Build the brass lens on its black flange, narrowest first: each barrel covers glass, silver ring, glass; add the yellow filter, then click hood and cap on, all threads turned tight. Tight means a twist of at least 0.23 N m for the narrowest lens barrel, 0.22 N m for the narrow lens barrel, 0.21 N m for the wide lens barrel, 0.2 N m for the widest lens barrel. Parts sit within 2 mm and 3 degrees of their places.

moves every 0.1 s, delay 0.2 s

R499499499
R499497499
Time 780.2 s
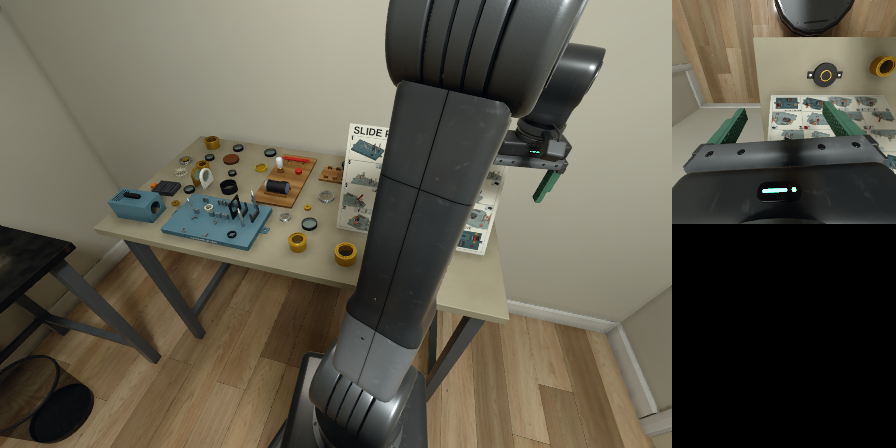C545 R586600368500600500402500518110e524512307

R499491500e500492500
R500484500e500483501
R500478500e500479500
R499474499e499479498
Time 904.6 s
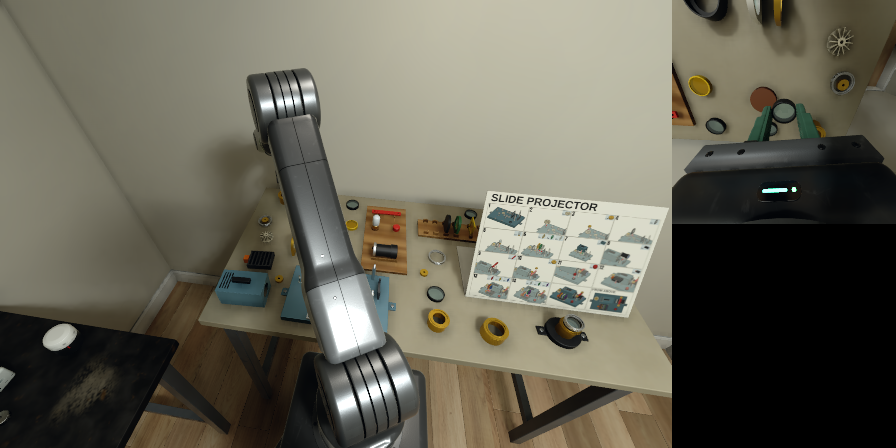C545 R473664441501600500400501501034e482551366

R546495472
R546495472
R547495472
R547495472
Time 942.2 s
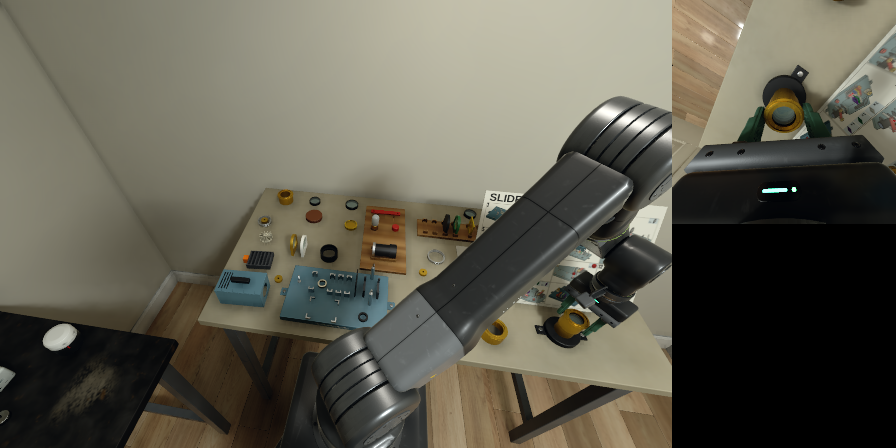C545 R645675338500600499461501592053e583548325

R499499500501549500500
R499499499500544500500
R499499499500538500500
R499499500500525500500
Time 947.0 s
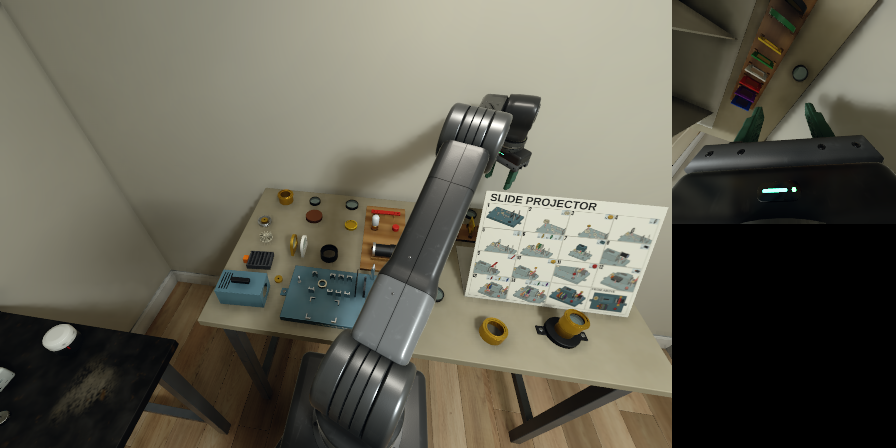C545 R626647440512599505451501587059e559567368

R493545515501488498500
R495542509501489498500
R497532504501491499500
R498522501501494500500
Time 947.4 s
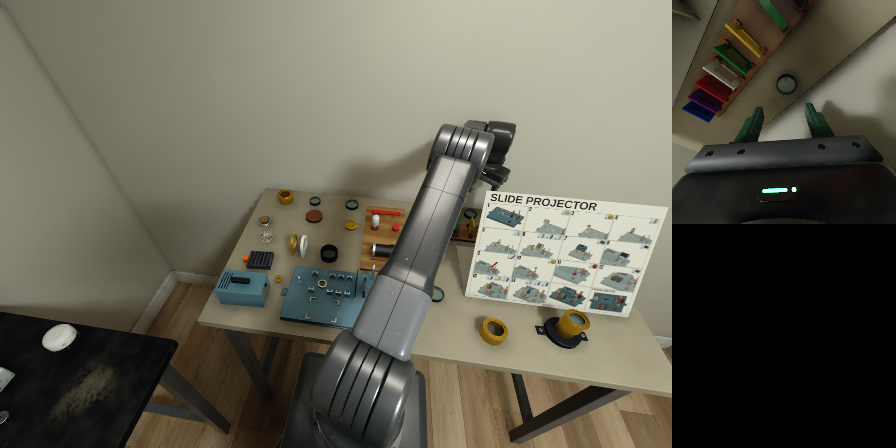C545 R623668448513599509435501576059e559579374

R499510499
hold
R499498499
hold
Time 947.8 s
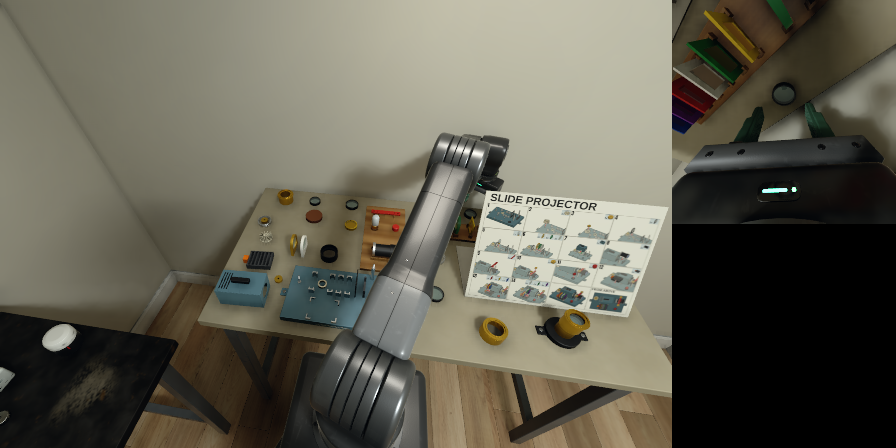C545 R623677449512599511429501571059e560585376

hold
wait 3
R499504500
R499511500
R499518500
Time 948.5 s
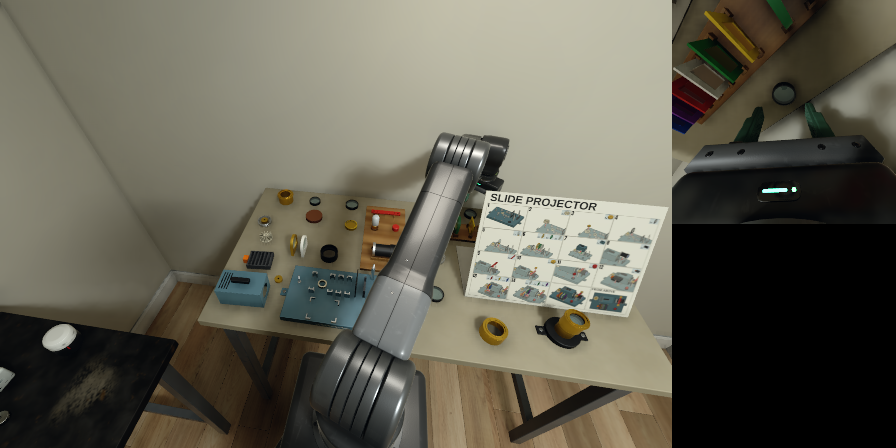C545 R623677449512599511429501571059e560585376

R500522500
R500519500
R499513499
R499506499
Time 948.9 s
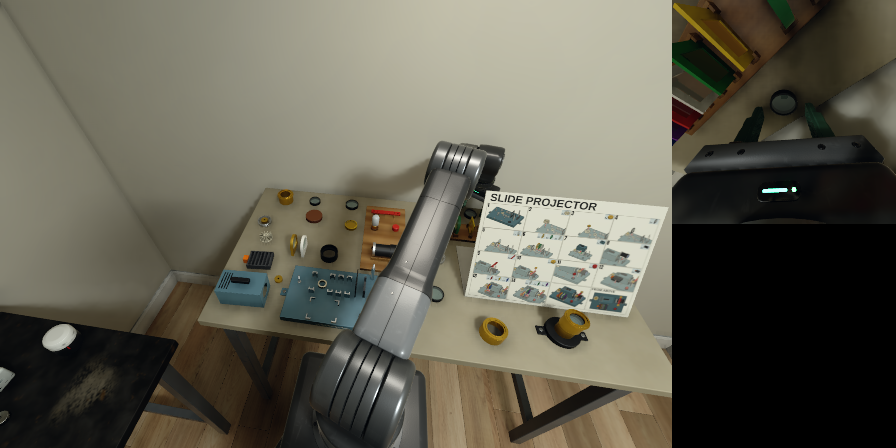C545 R623685450512599511430501571059e560590377

hold
hold
R498499499501500500460
R498499499501500500460
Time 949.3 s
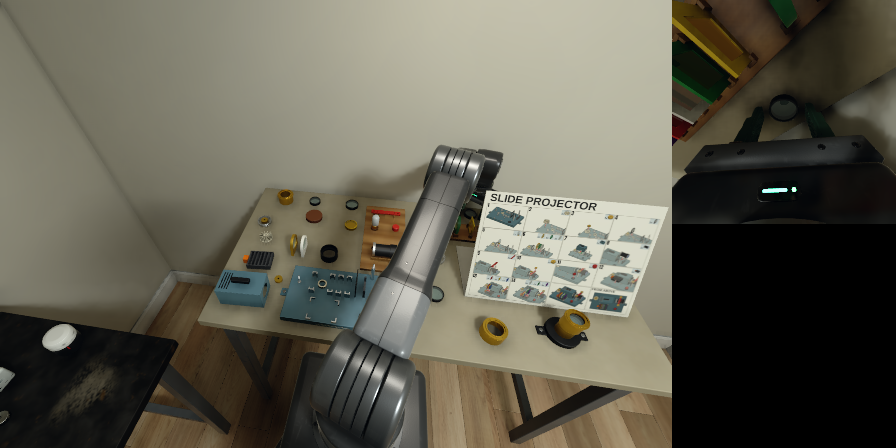C545 R623688450512599511430501571059e561593378

R499498499500500500460
R500498499500500500460
R499499499500500499490
R499499499500500499490
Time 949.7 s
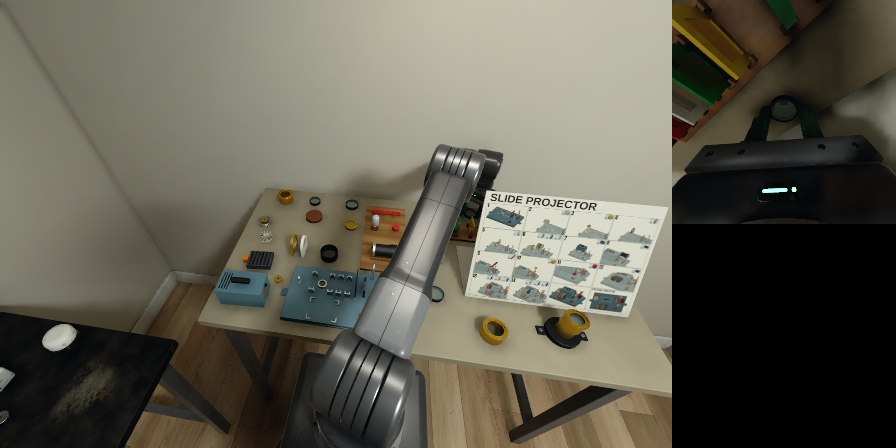C545 R623688450512599512430500571040e561592378

R499498500500500500490
hold
R499499499
hold
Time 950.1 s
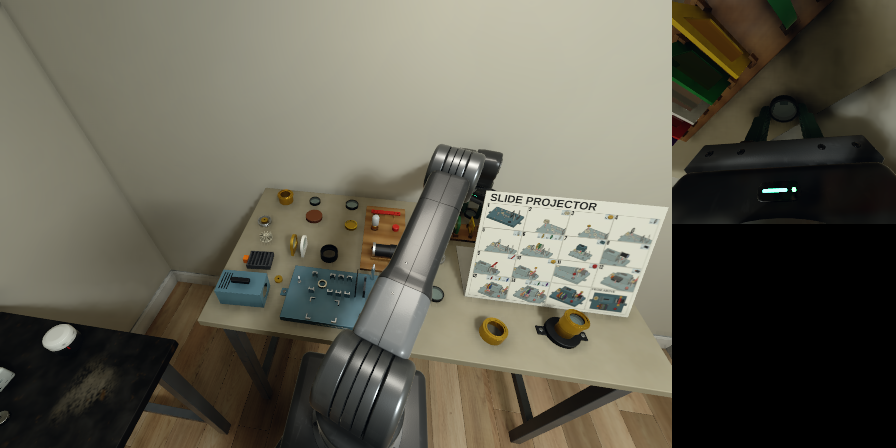C545 R623688450512599512430500571040e561592378

hold
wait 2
R499489499
R499478499
R499463499
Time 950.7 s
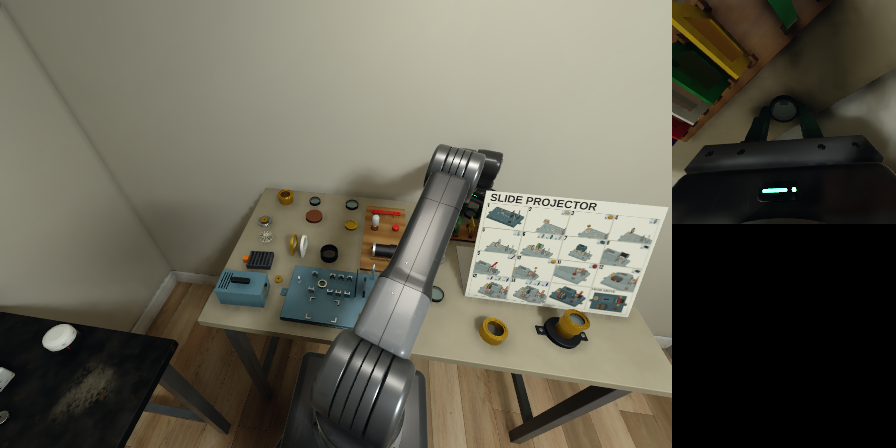C545 R623688449512599512430500571040e561592378

R498453499
R499446499
R499446499
R500446496
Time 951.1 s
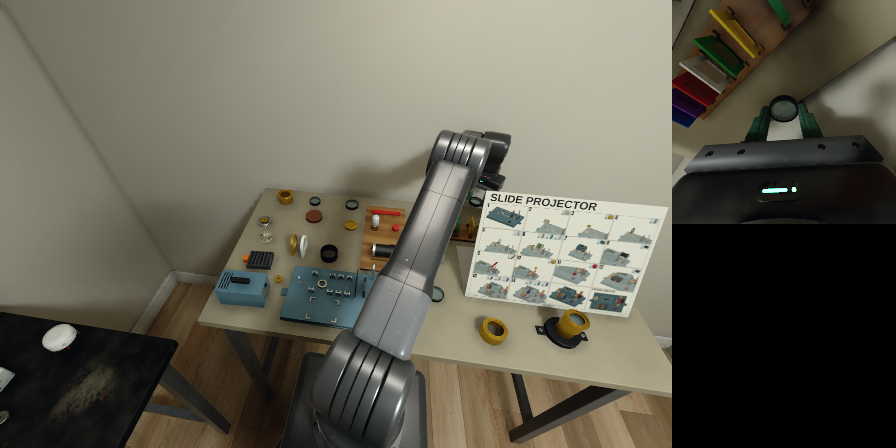C545 R623671450512598512430500571040e560583375

R501447491
R504449483
R506452475
R507457468
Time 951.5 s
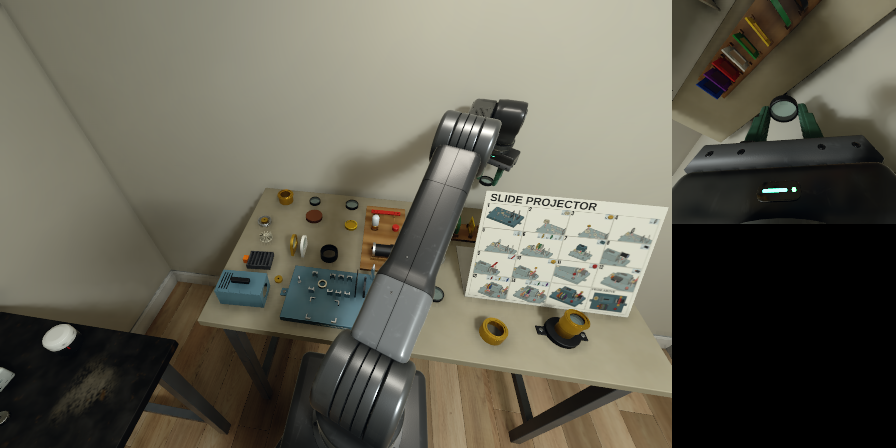C545 R624647447513598512429500571040e558572371

R508461464
R511466460
R511470457
R511473454
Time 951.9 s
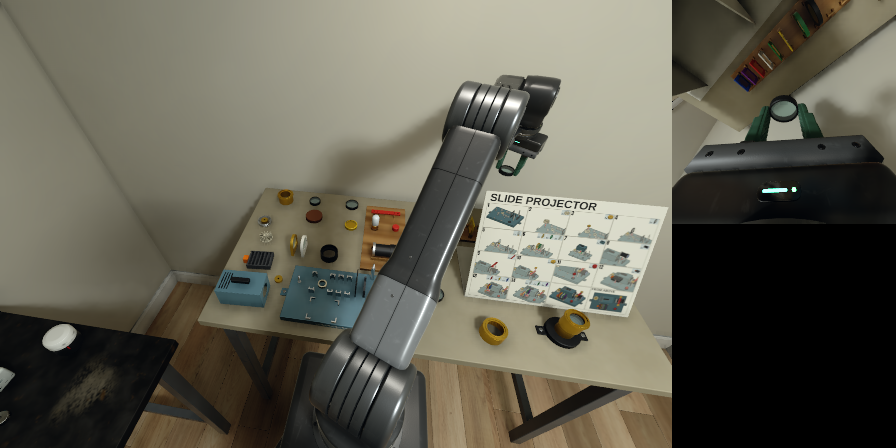C545 R628629433512598512429500571040e557556361

R512476453
R512480452
R512484450
R511489448
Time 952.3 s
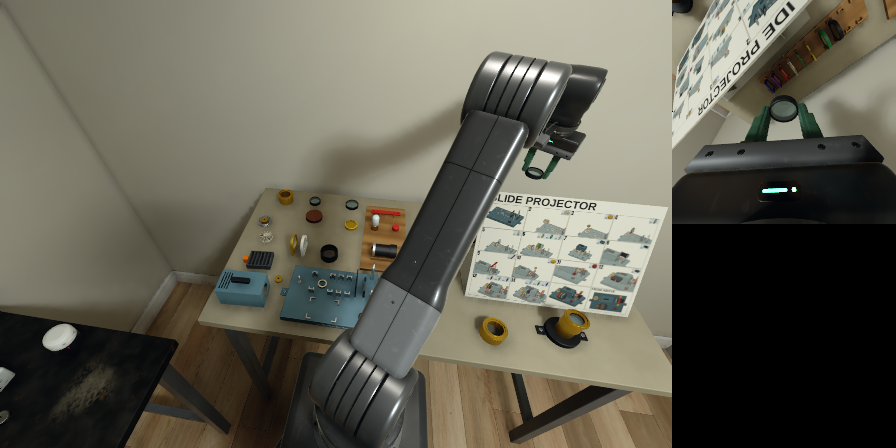C545 R633618413512598512429500571040e557542347

R511495448
R510503448
R509511449
R508518451
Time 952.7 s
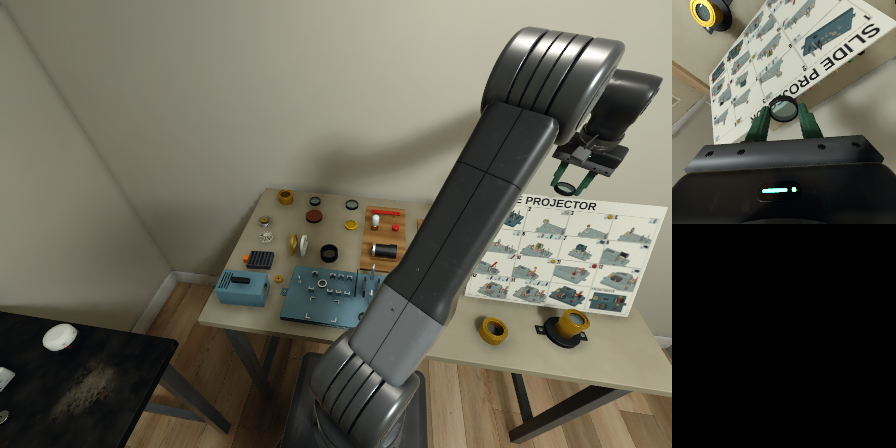C545 R639615390512598512429500571040e557533334

R507523454
R505530457
R503534459
R503536461
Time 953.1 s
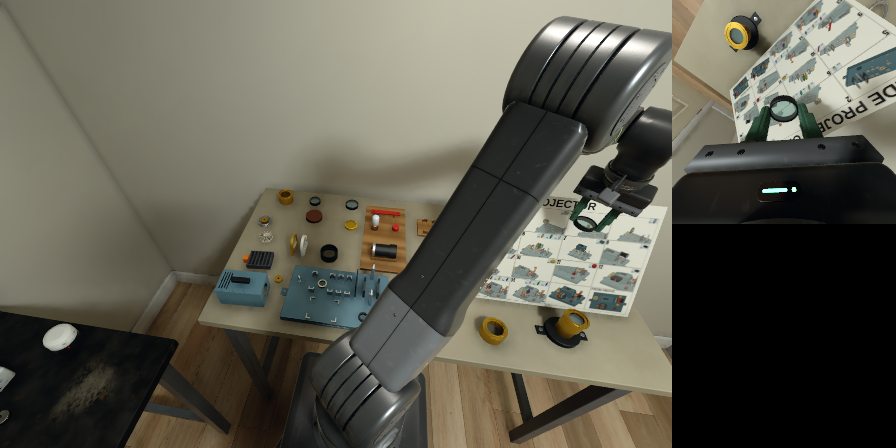C545 R642624369512599512429500571040e559529325

R503536462
R503537462
R503537463
R503535469
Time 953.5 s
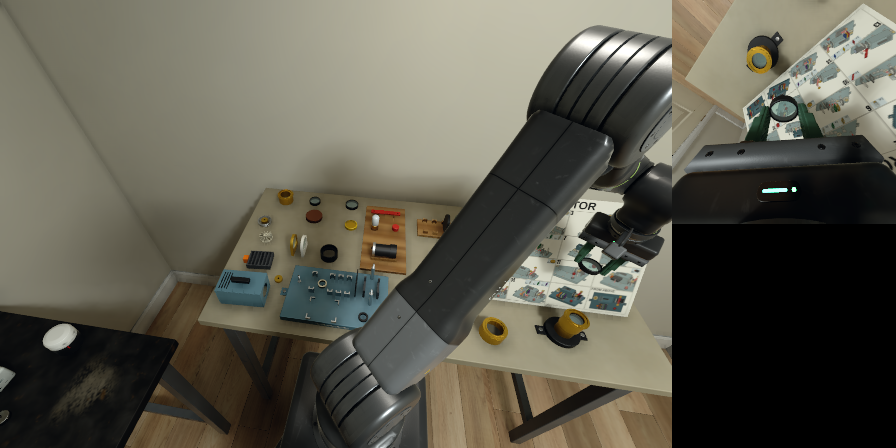C545 R644641352512599512429500571040e564530320

R502532475
R500526486
R499521495
R499511499
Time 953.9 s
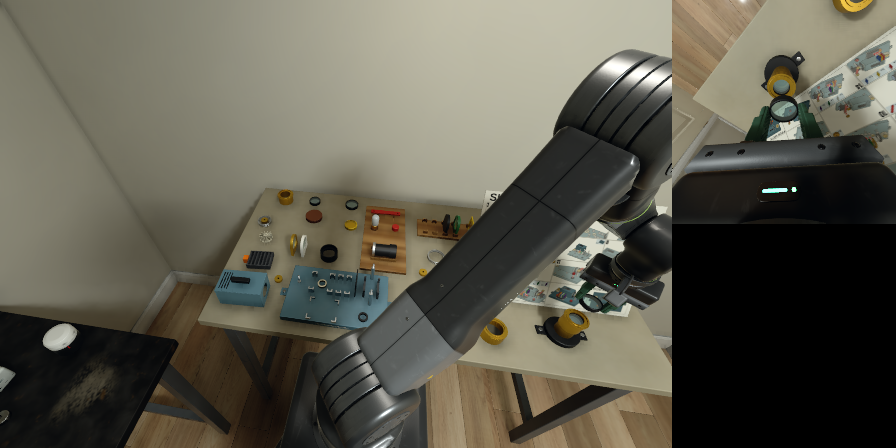C545 R645657339512599512430500571040e571534318

hold
hold
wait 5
R499505499
R499512499
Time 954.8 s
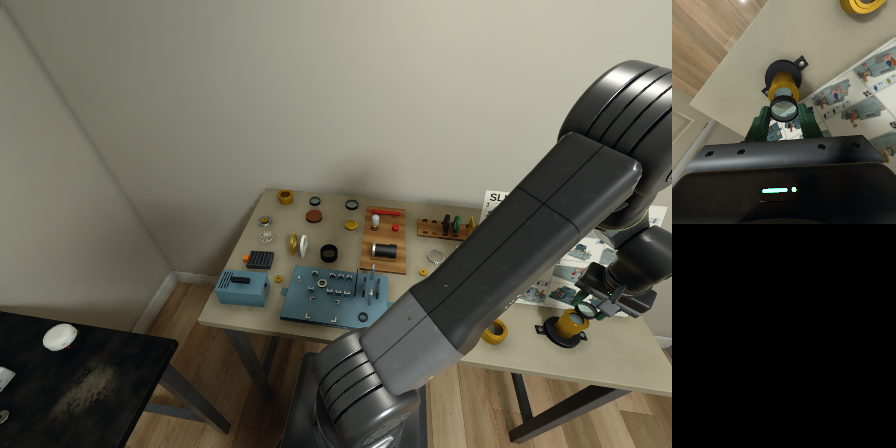C545 R645661339512599512430500571040e574537318

R499515499
R499514499
R498510499
R498506500
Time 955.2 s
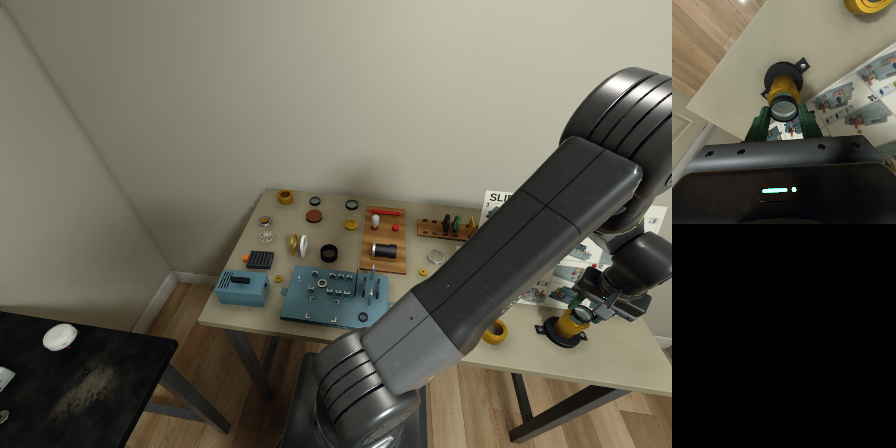C545 R646665339512599512429500571040e576539319

R499503500
hold
hold
hold
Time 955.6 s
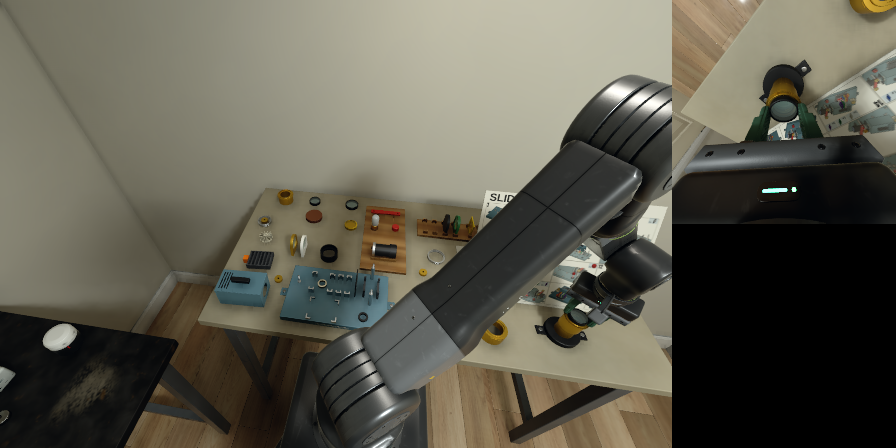C545 R645669339512599512429500571040e578541320

R499499499500500500515
hold
hold
hold
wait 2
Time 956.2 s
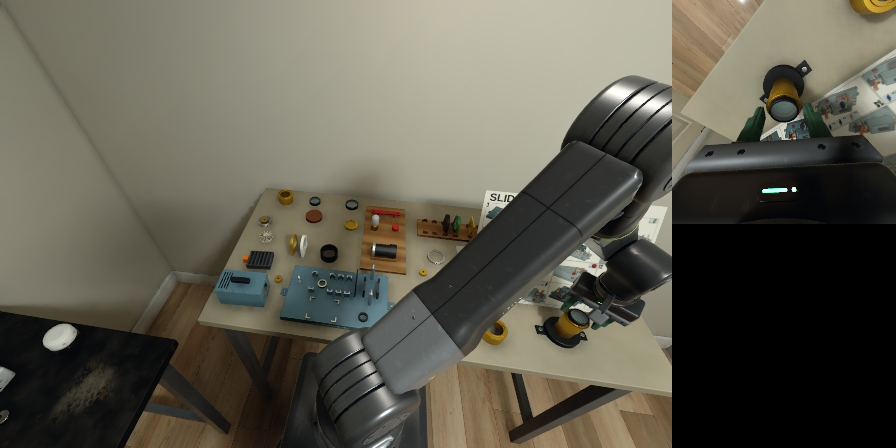C545 R645669339512599512429500571055e578541320

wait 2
R498490500
R497481501499499500500
R490476504
R482476508499498500510
R471482514
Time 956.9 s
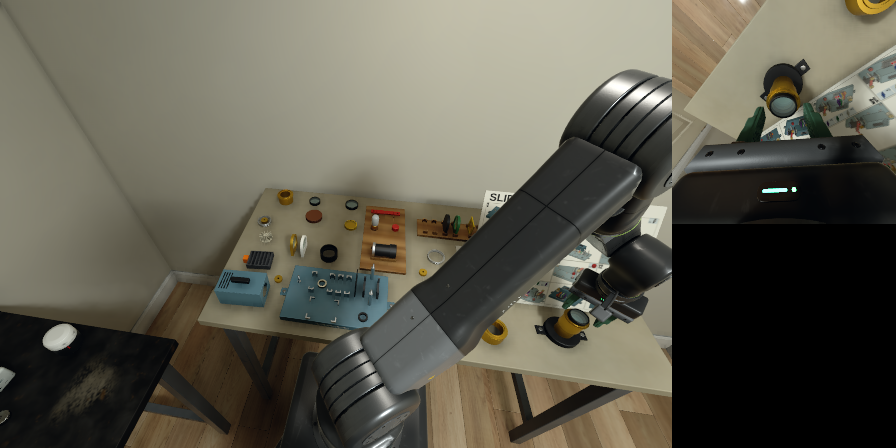C545 R645665339512599511429500571055e576539320

R461491519500498501500
R455497522499498501500
R452500523499498501500
R451501524499498501500
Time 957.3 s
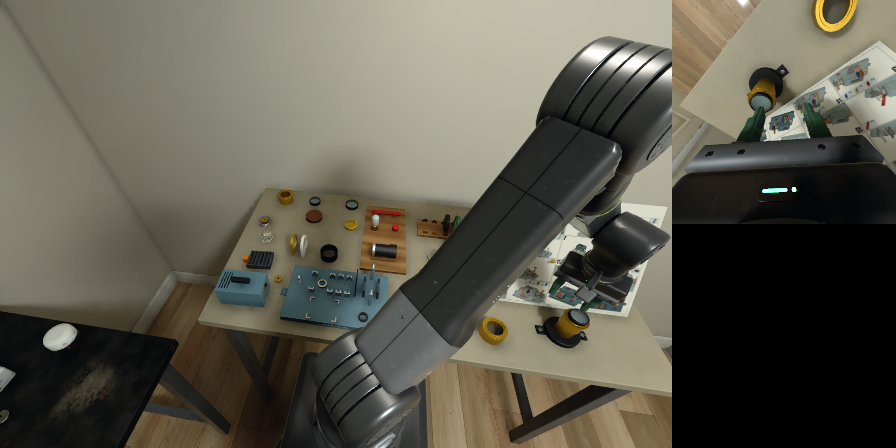C545 R633657345511599511427501569055e566532321

R451501524499498501500
R451500524500498501500
R450500524500498501500
R451501524500498501500
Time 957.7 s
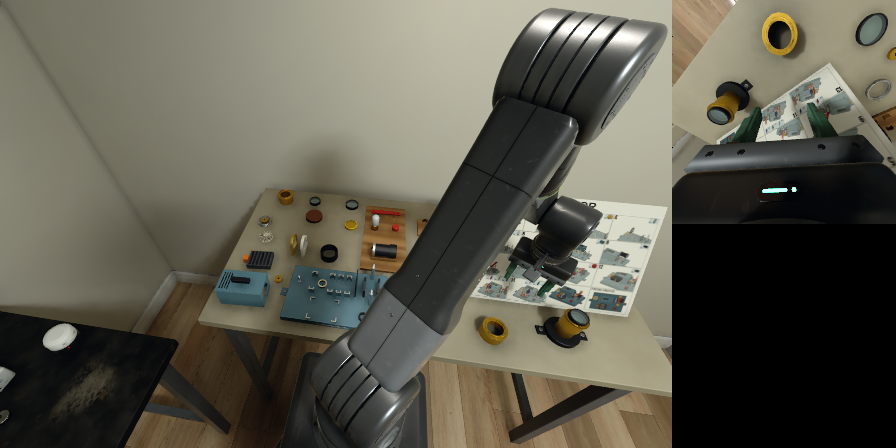C545 R612658356510599509425502566065e554527326

R451501524
R451500524500498501500
R451500523499498502500
R451501523
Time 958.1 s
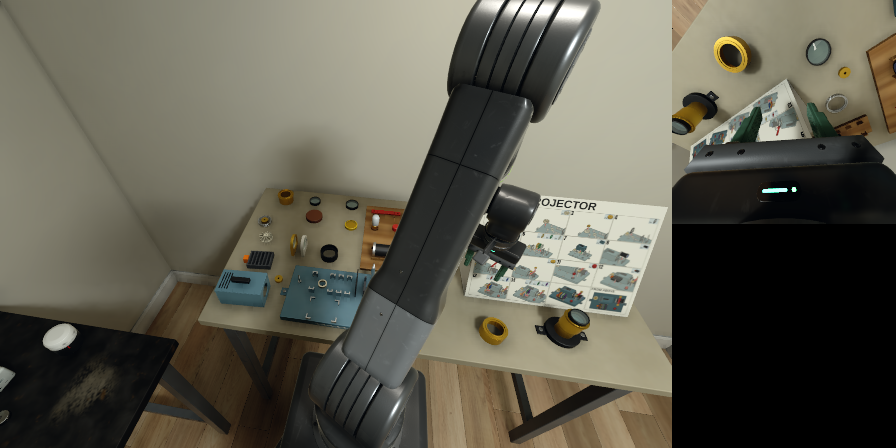C545 R591658367509599509424501565065e542524330

R451501523499498501500
R451500524
R451501524500498501500
R451501523500498501500
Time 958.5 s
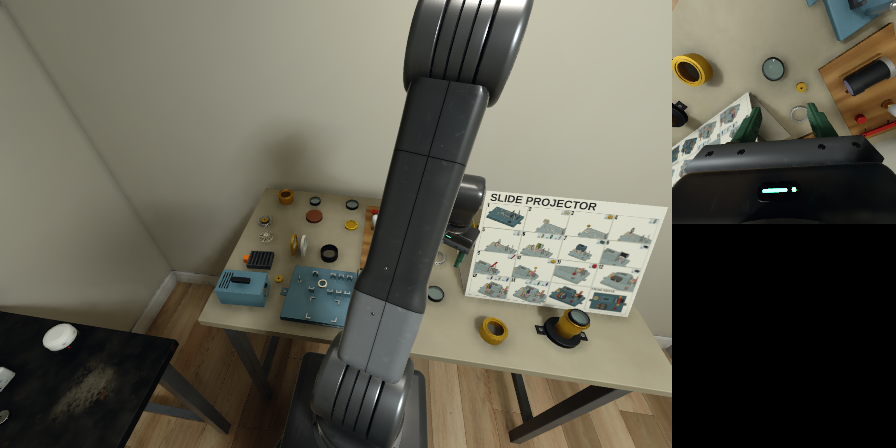C545 R569659378508599507422502562065e531523335

R452501523500498502500
R452501524500498502500
R452501524500498501500
R451500524499498501500
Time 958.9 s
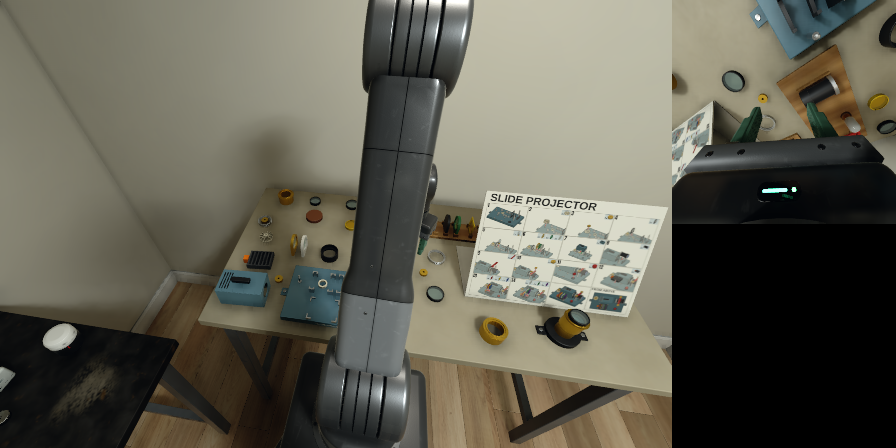C545 R548660388507600507420501560065e520524340

R451500524499498502500
R452501524499498502500
R453501523499498501500
R452500523500498501500
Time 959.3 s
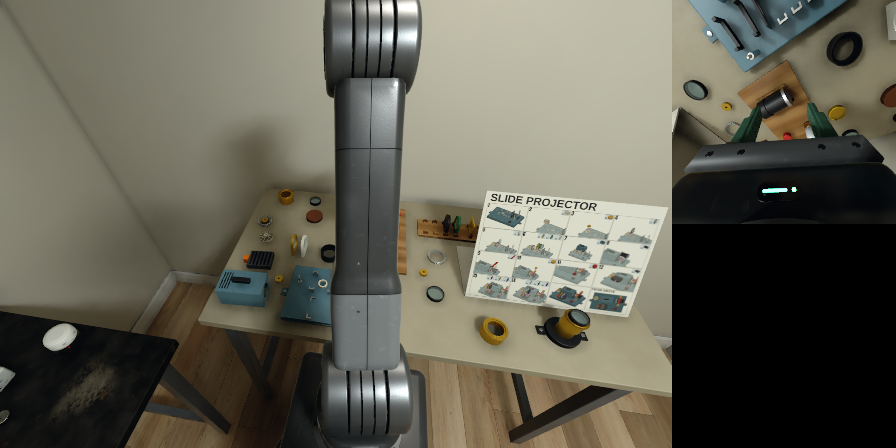C545 R526660400505600505418501558065e509526344

R452500523500498501500
R452501523
R452501523499498501500
R453500523499498502500
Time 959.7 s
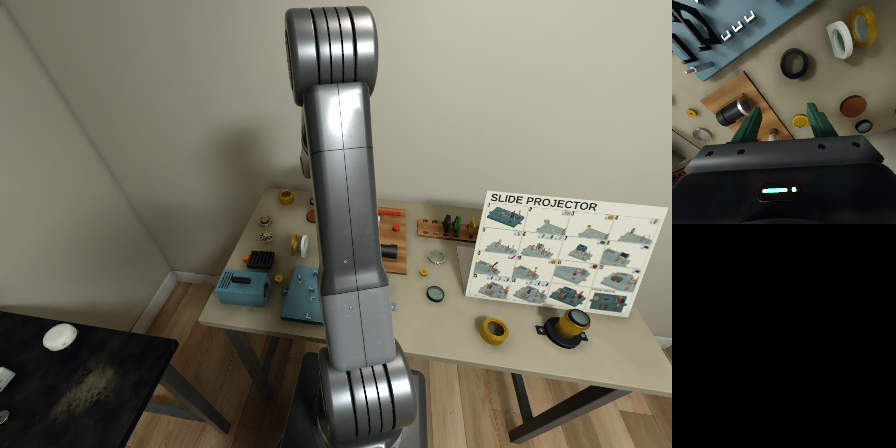C545 R505660411505600504417501555065e498531349

R453500523500498502500
R453500523500498501500
R452501523499498501500
R452501523499498501500
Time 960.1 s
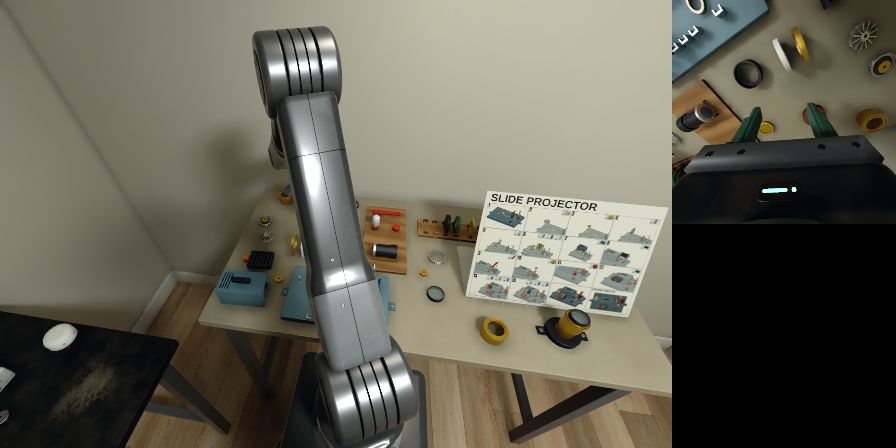C545 R484661421503600503415501553065e487537354

R453500523499498501500
R453500523500498501500
R454501523500498501500
R459505520
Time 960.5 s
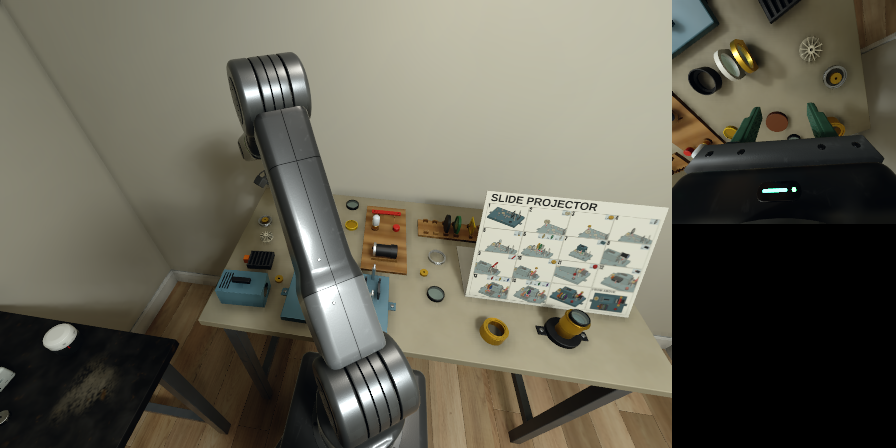C545 R462662432503600501414502551065e476546360

R465511517500499501500
R475520512499498501500
R485527507499498501500
R493527503500498501500
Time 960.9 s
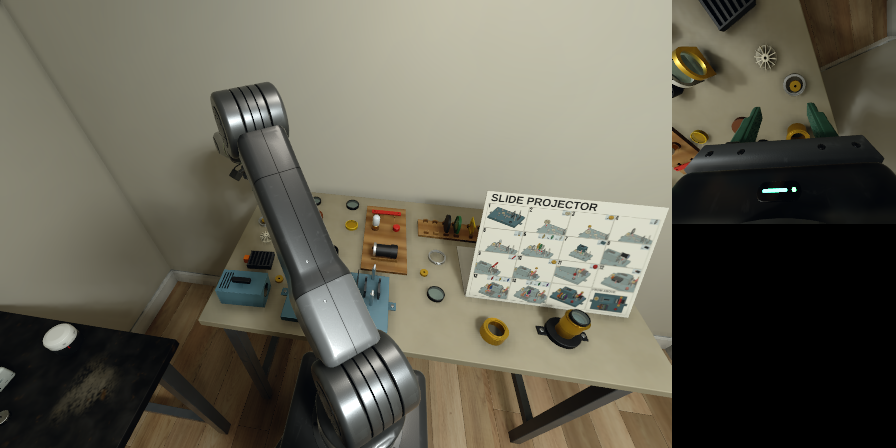C545 R444665442502600501413501549065e467559365

R498521500500499501500
R501511499
hold
hold
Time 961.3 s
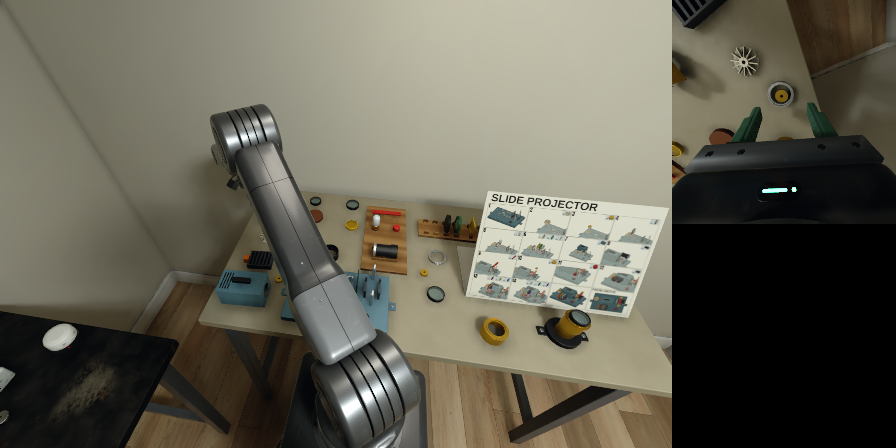C545 R439676444501600499411501546065e463568369

hold
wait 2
R502498499
hold
R502499499
